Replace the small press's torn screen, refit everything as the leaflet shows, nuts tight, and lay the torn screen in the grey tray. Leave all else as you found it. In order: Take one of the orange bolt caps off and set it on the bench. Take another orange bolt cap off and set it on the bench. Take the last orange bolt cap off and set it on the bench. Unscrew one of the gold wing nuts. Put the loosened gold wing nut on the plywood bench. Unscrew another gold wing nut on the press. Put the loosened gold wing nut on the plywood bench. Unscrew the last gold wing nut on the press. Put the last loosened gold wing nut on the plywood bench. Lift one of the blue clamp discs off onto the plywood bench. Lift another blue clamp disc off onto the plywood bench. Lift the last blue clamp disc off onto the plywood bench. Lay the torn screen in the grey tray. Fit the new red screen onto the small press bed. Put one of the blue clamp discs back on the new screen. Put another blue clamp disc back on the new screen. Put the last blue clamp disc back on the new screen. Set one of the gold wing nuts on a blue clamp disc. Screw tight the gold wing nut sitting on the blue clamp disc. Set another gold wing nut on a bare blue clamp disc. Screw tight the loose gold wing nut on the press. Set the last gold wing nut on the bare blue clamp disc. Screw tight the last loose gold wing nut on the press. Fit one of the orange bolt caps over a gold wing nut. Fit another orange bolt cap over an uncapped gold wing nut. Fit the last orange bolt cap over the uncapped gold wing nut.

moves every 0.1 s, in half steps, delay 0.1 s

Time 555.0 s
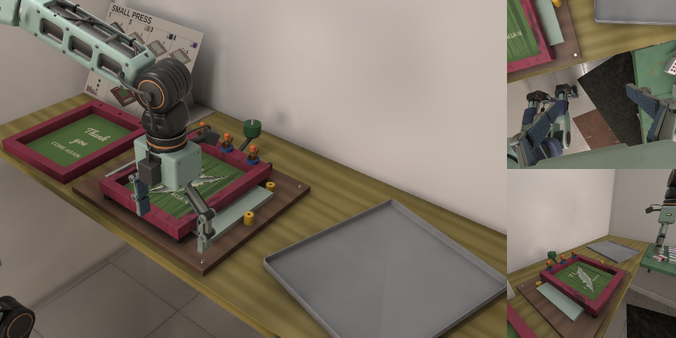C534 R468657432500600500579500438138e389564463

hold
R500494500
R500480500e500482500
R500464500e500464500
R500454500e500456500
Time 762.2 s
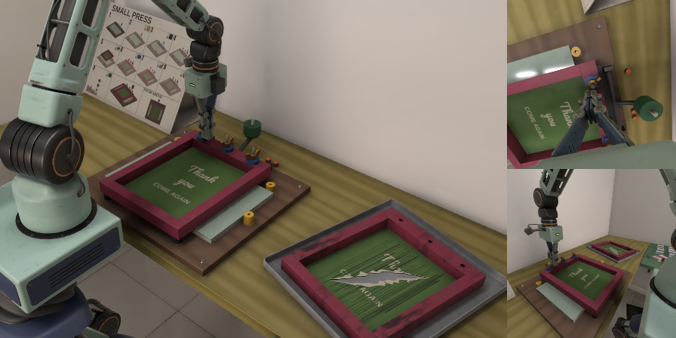C534 R471680557500600501563499578000e430556500

R455500531
R462500540
R490500545
R514500543
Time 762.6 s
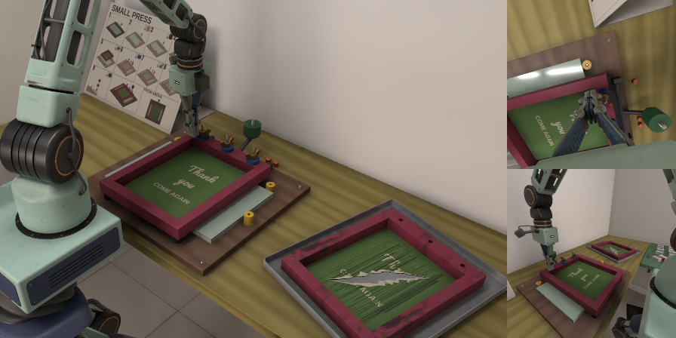C534 R462680561500600500563500578000e426556502

R518502528
hold
hold
hold
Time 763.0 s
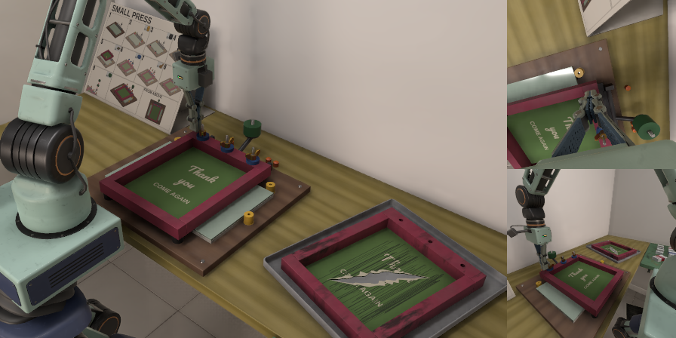C534 R464680567500600500563500578000e428559506

hold
hold
hold
R512500515
R524500528
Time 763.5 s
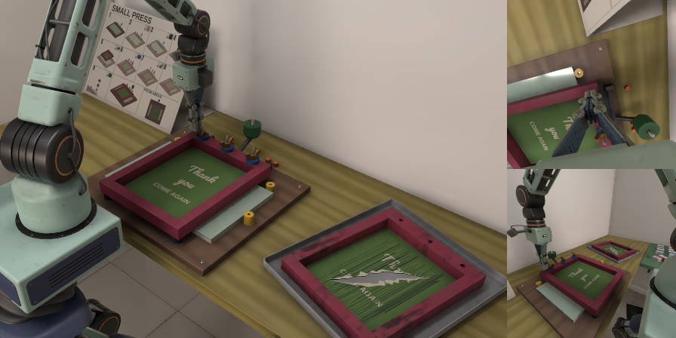C534 R465680568500600500563500578000e428559506

R536500519
R539502497
R541500481
R535500472
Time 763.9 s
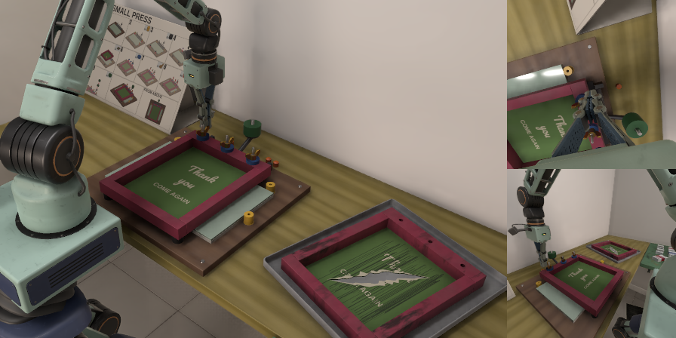C534 R472680570500600500563500578000e431562508

R523500466
R509500463
R497500471
R492498482e487492493
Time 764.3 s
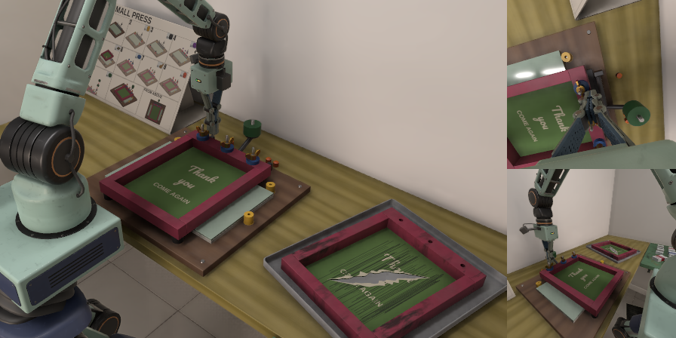C534 R476680563500600501563500578000e433560505

R496490494
R502476501
R503462503
R494460504500500500531
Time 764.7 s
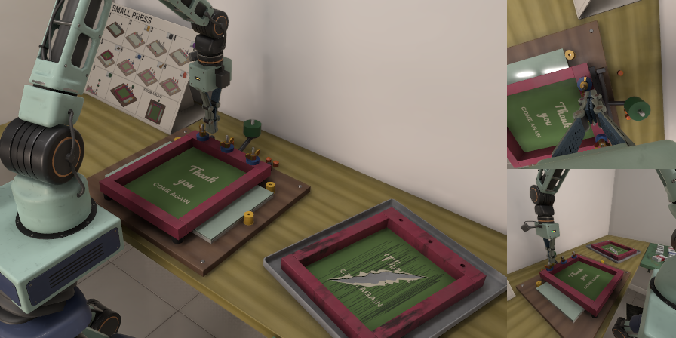C534 R476676561500600500563500578000e432558503

R473472510
R457486512
R468498508
hold
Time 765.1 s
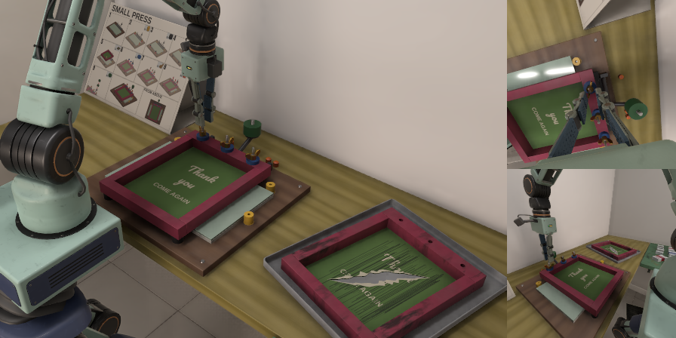C534 R469671563500600500563499578032e428555500

hold
hold
hold
R499500502499544502500
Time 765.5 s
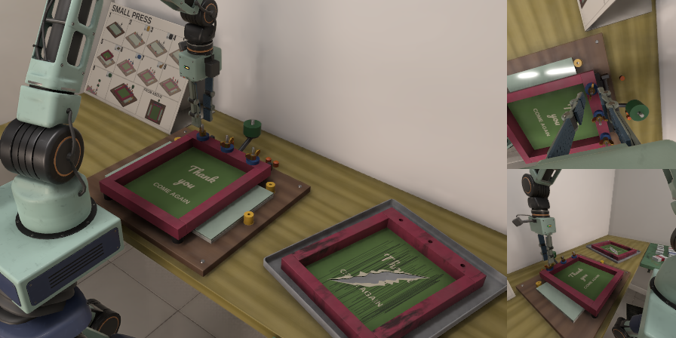C534 R469671563500600500563499578031e428555500

R499500502499586502500
R499500502500602500500
R500502500500596500500
R500514500500560500500
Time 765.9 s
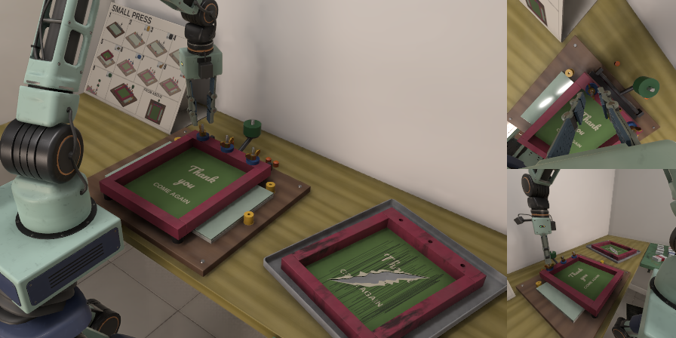C534 R469671563500600500596500528031e425556502

R500526500500522500500e493510519
R500536500500504500500
R500538500500502500500
R498528499
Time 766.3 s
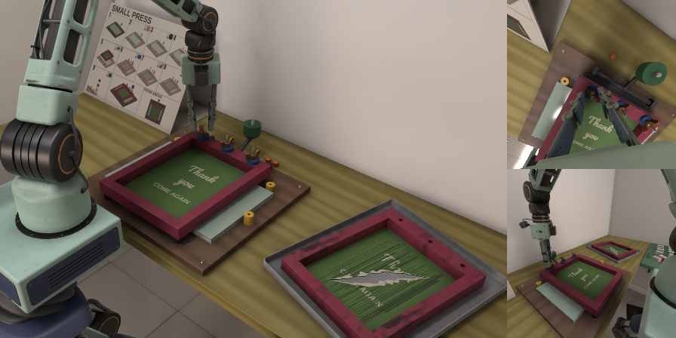C534 R469677563500600500599500510031e424558506

R498512499500500500478
R500504500500498500500
hold
R500500500500498500500
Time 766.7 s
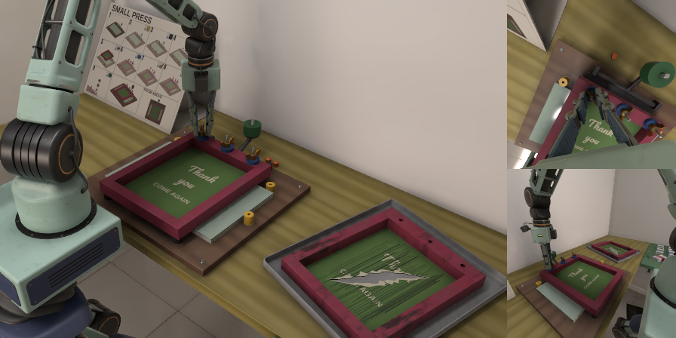C534 R469680563500600500599500510018e424559507

hold
hold
R498500499500504500500
R498500499500532500500
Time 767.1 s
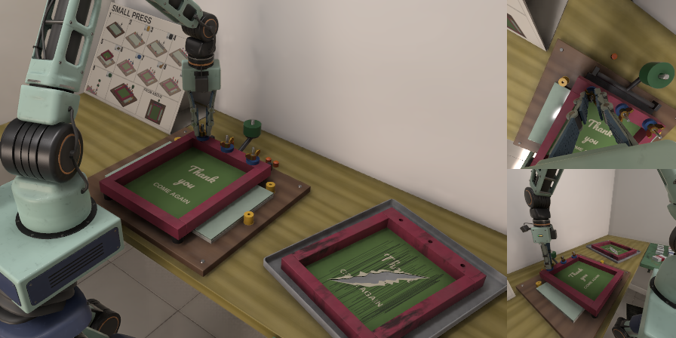C534 R469680563500600500599500511017e425559507

R498500499500562500500
R497500501500574500500
R497500501500578500500
R497500501500578500500
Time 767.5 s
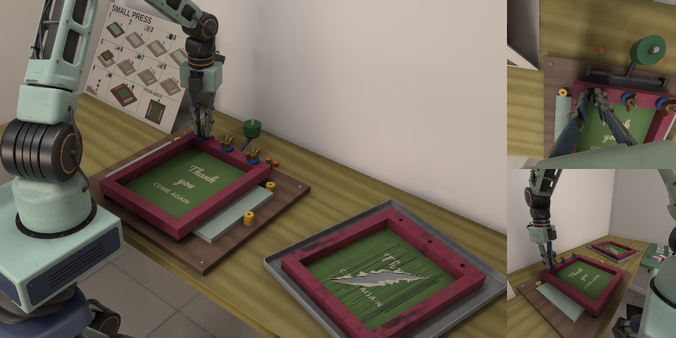C534 R469680563500600500594500467017e422560509

R497500501500578500500
R497500501502578501500
R497500501502580501500e476508515
R497500501499580502500
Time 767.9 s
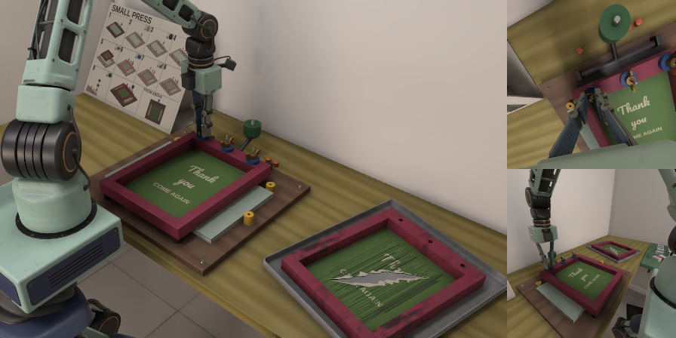C534 R469680563500600500562500421017e418561511

R497500501499576502500
R497500501500550500500
R497500503500522500500
hold
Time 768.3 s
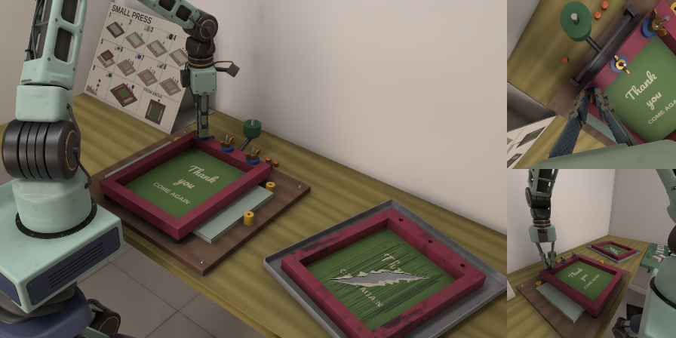C534 R469680563500600500527500404017e414563514

hold
R497500501502510501514
hold
R497500501500506500500
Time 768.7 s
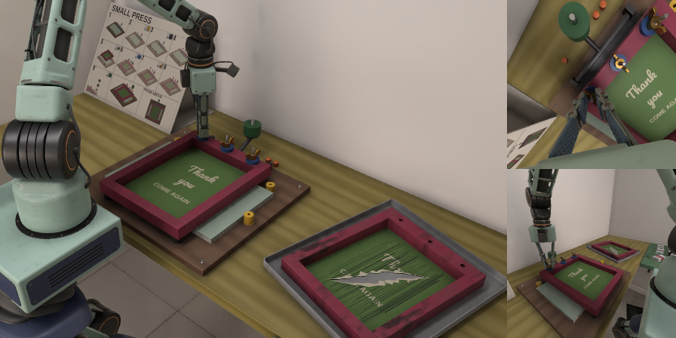C534 R469680563500600500525500403024e414562514

hold
R500492500
R500480500
R500464500
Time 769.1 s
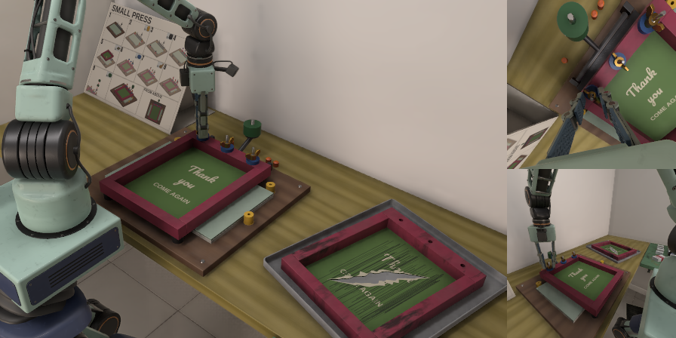C534 R469679563500600500523500403032e414562513

R502450501
R507450505500496500497
R514466514499488502500
R520480520499470502500
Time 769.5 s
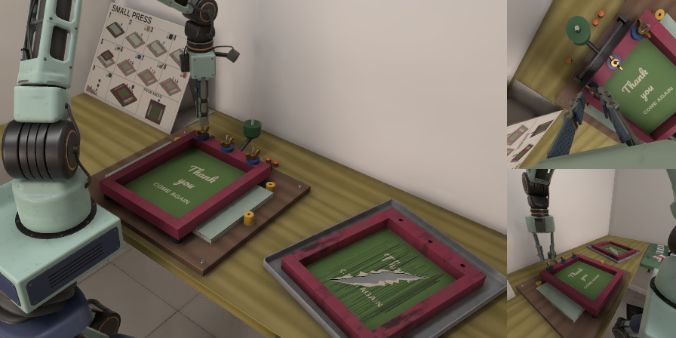C534 R470669564500600501525500403029e413559510

R519492518500446500500
R516496514500428500500e520506503
R516498514500424500500
R517500517500422500500
